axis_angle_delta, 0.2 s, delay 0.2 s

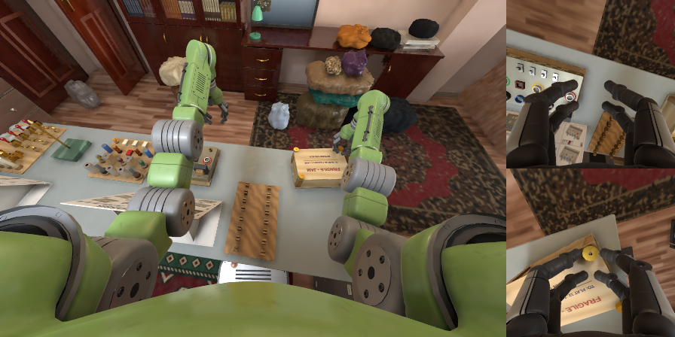R 601 -403 116, 0 0 -100, -39 -92 0, 27, tips 19 -21 147, 18 22 147, -18 12 143, -18 -12 143. L 682 175 223, 0 0 -100, 13 -99 0, 38, tips 19 27 147, 18 -27 147, -18 -27 146, -18 27 146. Base. Camera 104 0 747, 52 1 -85, 2 -100 0

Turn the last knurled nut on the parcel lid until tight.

right position: 0.1 -1.6 0.0; rotation: 0.00 0.00 1.00 53.1; gripper: 3.1; thumb: 0.0 -0.3 0.0; index: 0.0 0.2 -0.1; middle: 0.0 1.0 0.3; ring: 0.0 -1.0 0.3
left position: 0.0 0.0 0.0; gripper: 3.8; thumb: 0.0 0.0 0.0; index: 0.0 -0.1 0.0; middle: 0.0 0.0 0.0; ring: 0.0 -0.1 0.0
base: 0.0 0.0 0.0
